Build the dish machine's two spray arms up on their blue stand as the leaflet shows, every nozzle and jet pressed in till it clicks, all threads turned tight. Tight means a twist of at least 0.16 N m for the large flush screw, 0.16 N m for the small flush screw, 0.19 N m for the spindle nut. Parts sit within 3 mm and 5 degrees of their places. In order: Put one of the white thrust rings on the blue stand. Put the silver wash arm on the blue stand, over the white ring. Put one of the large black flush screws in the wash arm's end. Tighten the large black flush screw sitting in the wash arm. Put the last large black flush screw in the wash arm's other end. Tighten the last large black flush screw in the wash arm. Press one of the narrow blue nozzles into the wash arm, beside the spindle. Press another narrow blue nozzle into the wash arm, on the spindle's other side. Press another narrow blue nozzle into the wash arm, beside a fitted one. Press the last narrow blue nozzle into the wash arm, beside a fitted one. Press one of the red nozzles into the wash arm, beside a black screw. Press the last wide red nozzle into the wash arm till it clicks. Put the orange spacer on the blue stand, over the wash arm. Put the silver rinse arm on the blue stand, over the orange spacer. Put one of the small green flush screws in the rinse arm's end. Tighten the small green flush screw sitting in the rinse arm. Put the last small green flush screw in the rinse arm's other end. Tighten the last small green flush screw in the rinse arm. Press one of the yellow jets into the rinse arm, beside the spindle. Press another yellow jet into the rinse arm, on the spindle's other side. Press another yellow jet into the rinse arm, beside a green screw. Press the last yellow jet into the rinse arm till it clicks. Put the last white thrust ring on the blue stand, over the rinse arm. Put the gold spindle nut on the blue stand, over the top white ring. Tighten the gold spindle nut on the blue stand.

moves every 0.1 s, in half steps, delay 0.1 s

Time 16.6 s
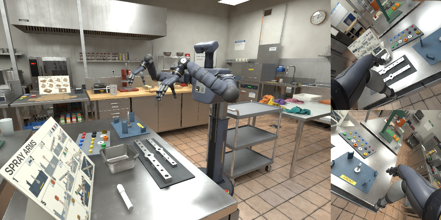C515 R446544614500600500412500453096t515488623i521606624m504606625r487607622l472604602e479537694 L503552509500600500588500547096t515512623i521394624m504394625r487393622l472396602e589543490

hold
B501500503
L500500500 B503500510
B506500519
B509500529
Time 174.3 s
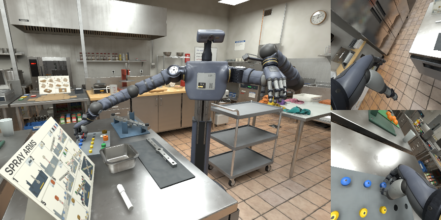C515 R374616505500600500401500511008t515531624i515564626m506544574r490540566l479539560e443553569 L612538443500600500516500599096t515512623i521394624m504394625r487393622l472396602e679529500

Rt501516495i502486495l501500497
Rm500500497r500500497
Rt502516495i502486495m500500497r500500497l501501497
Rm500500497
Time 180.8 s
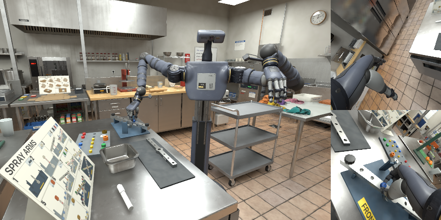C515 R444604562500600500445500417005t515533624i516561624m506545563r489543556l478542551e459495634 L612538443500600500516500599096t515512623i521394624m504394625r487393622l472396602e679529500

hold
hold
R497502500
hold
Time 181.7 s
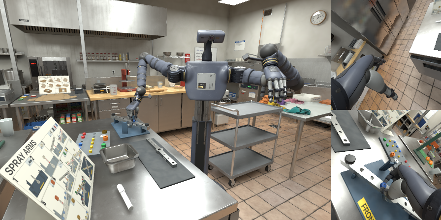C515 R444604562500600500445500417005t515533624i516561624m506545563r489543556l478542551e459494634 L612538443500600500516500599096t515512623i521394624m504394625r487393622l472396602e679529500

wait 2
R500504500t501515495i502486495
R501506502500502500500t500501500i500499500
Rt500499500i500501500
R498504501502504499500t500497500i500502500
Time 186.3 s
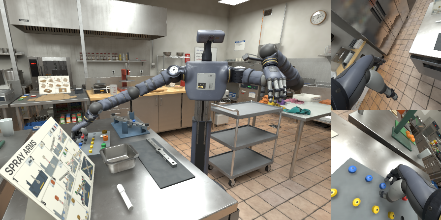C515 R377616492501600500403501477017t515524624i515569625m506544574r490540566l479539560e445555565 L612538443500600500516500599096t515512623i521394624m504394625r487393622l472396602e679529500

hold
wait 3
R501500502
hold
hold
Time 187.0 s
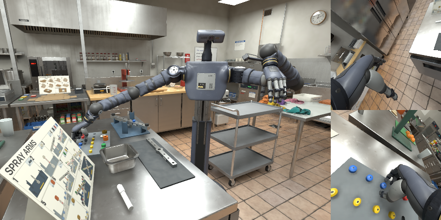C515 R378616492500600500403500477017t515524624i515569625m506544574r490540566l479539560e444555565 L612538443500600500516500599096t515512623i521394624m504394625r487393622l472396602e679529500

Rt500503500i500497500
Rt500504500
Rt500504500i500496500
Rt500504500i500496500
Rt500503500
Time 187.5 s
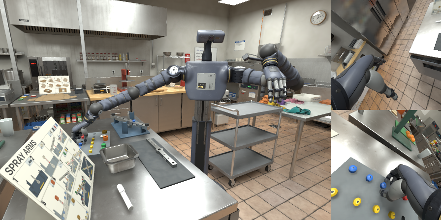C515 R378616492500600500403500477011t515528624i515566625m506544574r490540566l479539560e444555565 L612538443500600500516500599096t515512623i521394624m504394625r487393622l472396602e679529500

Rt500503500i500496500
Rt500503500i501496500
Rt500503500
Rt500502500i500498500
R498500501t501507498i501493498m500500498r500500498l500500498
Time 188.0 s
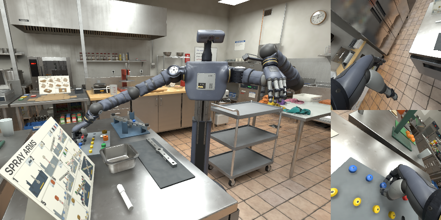C515 R378616492500600500403500477008t515531625i516563626m506544574r490540566l479539560e444555565 L612538443500600500516500599096t515512623i521394624m504394625r487393622l472396602e679529500

Rt501513496i502487496m500500497r500500497
R500500500t501515495i502486495m500500497l501500497
Rt501515495i502485495m500500497r500500497l501501497
Rm500500497r500500497
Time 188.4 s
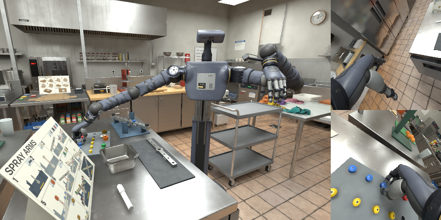C515 R377616492500600500403500477005t515532624i515562625m507544571r490540563l479539557e444555565 L612538443500600500516500599096t515512623i521394624m504394625r487393622l472396602e679529500

Rm500500497r500500497l501500497
Rm500500497r500500497l500500498
hold
R501494502m500500497r500501497l500500498
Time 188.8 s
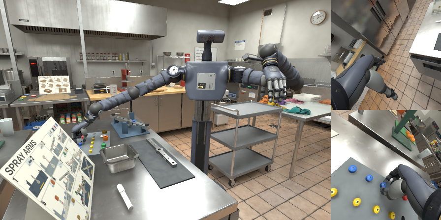C515 R377616492500600500403500477005t515532624i515562625m507544568r490540560l479539554e444555565 L612538443500600500516500599096t515512623i521394624m504394625r487393622l472396602e679529500

R502472503
R505448511
R516438537m500500497r500501498l500501499e475458566
R531438566e469434599
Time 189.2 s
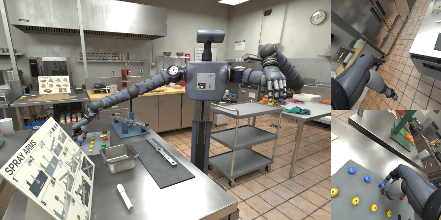C515 R379607495500600500403500477005t515533624i515562625m507544565r490541558l479540552e441550573 L612538443500600500516500599096t515512623i521394624m504394625r487393622l472396602e679529500

R542444585e471402608
R547452589m500501499r499501499l500501499
R551466587
R555478586e510314532
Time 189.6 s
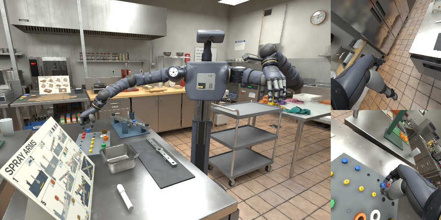C515 R387598512499600500403499477006t515533624i515562625m507545563r490542556l478541551e436521593 L612538444500600500516500599096t515512623i521394624m504394625r487393622l472396602e679529500

R556488590500502497500
R553492600
R552496603500502497500
R552498603
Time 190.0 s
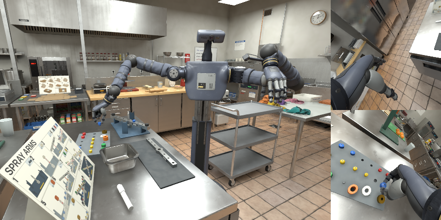C515 R398595532499600500403499478006t515533624i515562625m507545563r490542556l478541551e442493597 L613538443500600500516500599096t515512623i521394624m504394625r487393622l472396602e679529500

R551500601
R553500600
R553500597
R555500596
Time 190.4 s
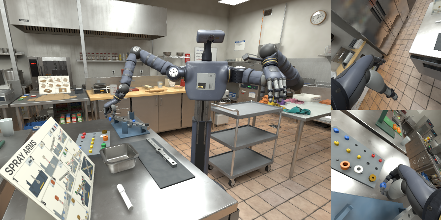C515 R410595557500600500402500478006t515533624i515562625m507545563r490542556l478541551e450482608 L612538443500600500516500599096t515512623i521394624m504394625r487393622l472396602e679529500

R553500597502502499500
R551500594
R544500581
R536500565
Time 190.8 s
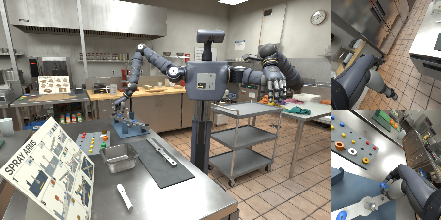C515 R419595575500600500402500479006t515533624i515562625m507545563r490542556l478541551e459478621 L612538443500600500516500599096t515512623i521394624m504394625r487393622l472396602e679529500

R520500540
R506500513
hold
hold
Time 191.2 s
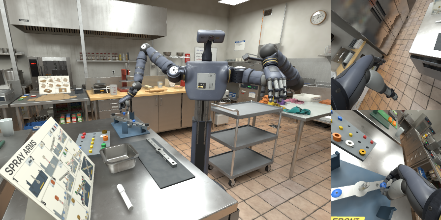C515 R423595582500600500402500479006t515533624i515562625m507545563r490542556l478541551e462478625 L612538443500600500516500599096t515512623i521394624m504394625r487393622l472396602e679529500

hold
hold
R500500500
R498504497
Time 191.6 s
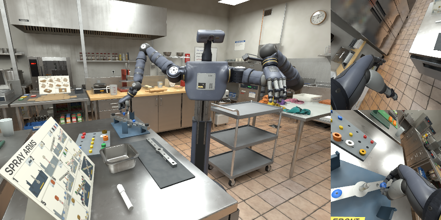C515 R423595582500600501402501479006t515533624i515562625m507545563r490542556l478541551e462478624 L612538443500600500516500599096t515512623i521394624m504394625r487393622l472396602e679529500

R495508496
R495510496
R496508498e491506494
R498508497e492504496
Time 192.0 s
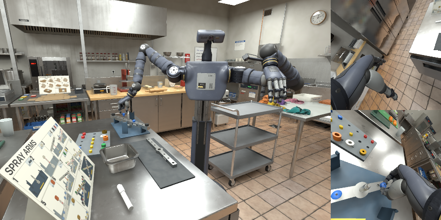C515 R422597582500600501402501479006t515533624i515562625m507545563r490542556l478541551e460479623 L612538443500600500516500599096t515512623i521394624m504394625r487393622l472396602e679529500

R498508497e492508496
R498508497e493508497
R499508498e494508499
R499510498e493508500
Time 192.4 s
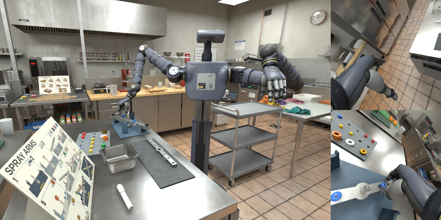C515 R421599581500600501402501479006t515533624i515562625m507545563r490542556l478541551e459481623 L612538443500600500516500599096t515512623i521394624m504394625r487393622l472396602e679529500

R500510500
R500510500
R500508500
R500508500
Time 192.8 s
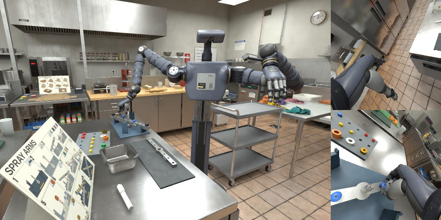C515 R421601581500600501402501479006t515533624i515562625m507545563r490542556l478541551e457483623 L612538443500600500516500599096t515512623i521394624m504394625r487393622l472396602e679529500

R500508500
Rt502514496r500501499l500501500
hold
R500504500
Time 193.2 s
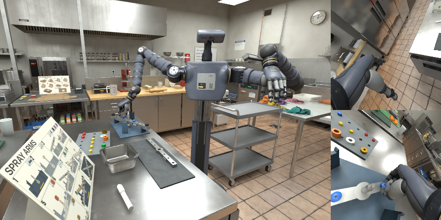C515 R421602581500600501402500479006t515532624i515561625m507545563r490543556l478542551e457484623 L612538443500600500516500599096t515512623i521394624m504394625r487393622l472396602e679529500

hold
Rt503521493i504479492
R500506500t504525491i505475490
R500508500t504525490i505475489
R500512500i505475489
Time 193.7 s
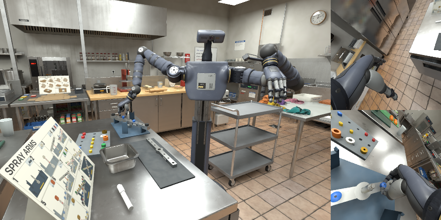C515 R421602581500600501402500479005t516533624i515561625m507545563r490543556l478542551e457484623 L612538443500600500516500599096t515512623i521394624m504394625r487393622l472396602e679529500

R500516500
R500518500
R500520500
R500524500
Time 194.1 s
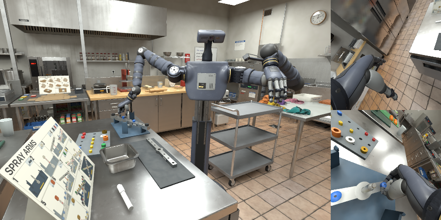C515 R421603581500600501402500479005t516533624i515561625m507545563r490543556l478542551e456486623 L613538443500600500516500599096t515512623i521394624m504394625r487393622l472396602e679529500

R499522498
R502526499t502526490
R500528500
R494504499500500500500
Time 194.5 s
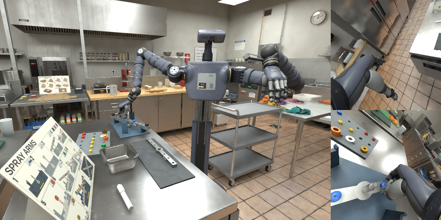C515 R421604581499600500402499479005t516533623i515561625m507545563r490543556l478542551e455487623 L613538443499600500516500599096t515512623i521394624m504394625r487393622l472396602e679529500

hold
hold
hold
hold
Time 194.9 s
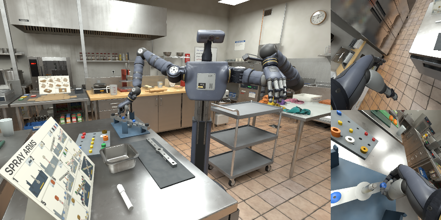C515 R421604581499600500402499479006t515532624i516560625m507545563r490543556l478542551e456486624 L613538443500600500516500599096t515512623i521394624m504394625r487393622l472396602e679529500

hold
R497502500
hold
hold
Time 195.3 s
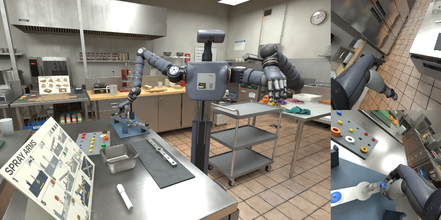C515 R421604581499600500402499479006t515532624i516560625m507545563r490543556l478542551e456486624 L612538443500600500516500599096t515512623i521394624m504394625r487393622l472396602e679529500

hold
R497504500500498500500t502520493i503481493
R496506501t500507498i501494498
R496506501500496500500t500499500i500501500
Rt500498500i500502500
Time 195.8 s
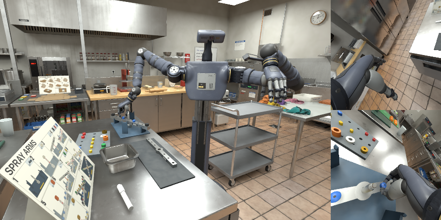C515 R421604581499600500403499478007t515531624i516561625m507545563r490543556l478542551e456486624 L613538443500600500516500599096t515512623i521394624m504394625r487393622l472396602e679529500

R497506500502498499500t500497500i500503500
R497500500502496499500t500496500i500504500
R497480500t500494500i500505500m500498503r500498504l501498503
R494456492498500501500t500494500i500505500m500497505r500499504l500499503
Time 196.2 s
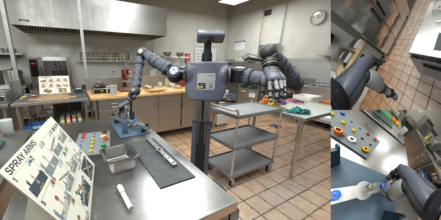C515 R420601581500600501403500476015t515525624i516566625m507544564r490542557l478541552e457484624 L612538443500600500516500599096t515512623i521394624m504394625r487393622l472396602e679529500

R486446466494500499500t500497500m499499508r500498507l500499504
R476450438492500499500t500500501m499500508r500500504l500499502
R467460421489500498500l501498504
R461472413488500496500t500501500m500500502r500500502l501499504e480490453
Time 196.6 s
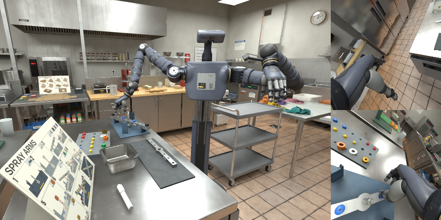C515 R416592569501600495403499476017t515524625i516569625m506543572r490541562l478540556e458478618 L613538443500600500516500599096t515512623i521394624m504394625r487393622l472396602e679529500

R457486411488500496500i499500501m500500502r500500502l501499504e470504450
R459494407486500498500r500500502e465520456
R460498408487500499500r500500502
R461500410487500499500m500501501
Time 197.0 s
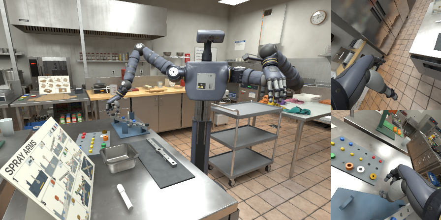C515 R407590545504599485403500476017t515524624i515570626m506543574r490541565l479539560e451480607 L612538443500600500516500599096t515512623i521394624m504394625r487393622l472396602e679529500

R460500408486502498500r500499501
R459500407486502498500
R460504408487502499500
R459506409487500499500e468552464
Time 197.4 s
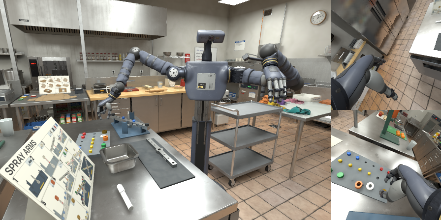C515 R399590524506597476403500477017t515524624i515569626m506544574r490540566l479539560e444490599 L612538443500600500516500599096t515512623i521394624m504394625r487393622l472396602e679529500

R460516411486500498500e467568467
R463530411487500499500e466592472
R465542415489502498500e469622483
R463546419489502498500
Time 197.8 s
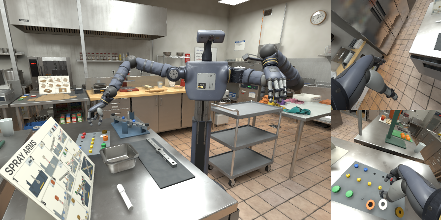C515 R392597504508594467403501477017t515524624i515569626m506544574r490540566l479539560e437509592 L612538443500600500516500599096t515512623i521394624m504394625r487393622l472396602e679529500

R462550424487502499500
R465552429488502501500
R471544435490502500500
R481534445493500500500
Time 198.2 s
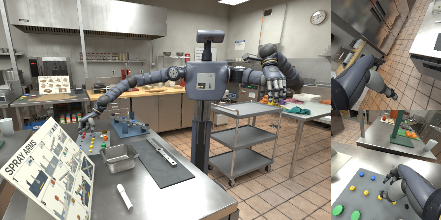C515 R385607489511591460402502479017t515524624i515569626m506544574r490540566l479539560e438544587 L612538443500600500516500599096t515512623i521394624m504394625r487393622l472396602e679529500

R492518467
hold
hold
R500498500
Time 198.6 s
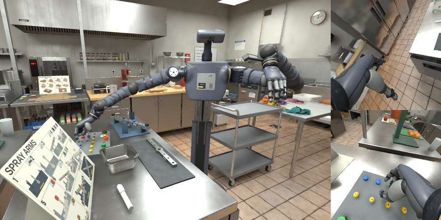C515 R385609487510591459402501478017t515524624i515569626m506544574r490540566l479539560e440550583 L612538443500600500516500599096t515512623i521394624m504394625r487393622l472396602e679529500

hold
R499502496
R491506484
R485510471
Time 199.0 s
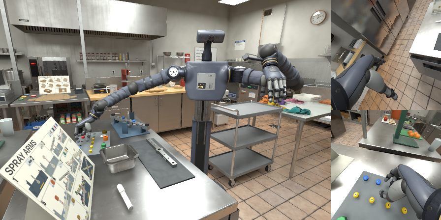C515 R384609485510591459402501478017t515524624i515569626m506544574r490540566l479539560e441551581 L612538443500600500516500599096t515512623i521394624m504394625r487393622l472396602e679529500

R484518467
R487524470
R492528481
R498526494
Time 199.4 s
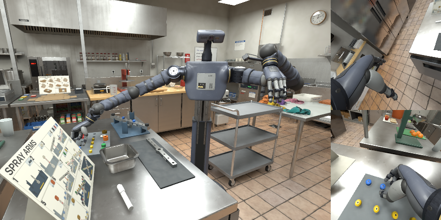C515 R381615479510591459402501478017t515524624i515569626m506544574r490540566l479539560e444557571 L612538443500600500516500599096t515512623i521394624m504394625r487393622l472396602e679529500

R501516502
R500506503
hold
R500500500
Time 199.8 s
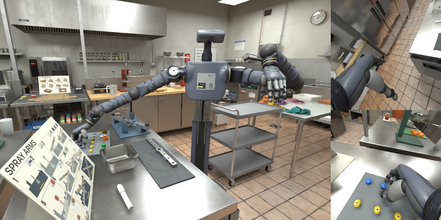C515 R381617479510591459402500478017t515524624i515569626m506544574r490540566l479539560e444558570 L612538443500600500516500599096t515512623i521394624m504394625r487393622l472396602e679529500

Rt500503500i500494499
Rt500504500
Ri501494500
Rt500504500i501496500
Ri500496500
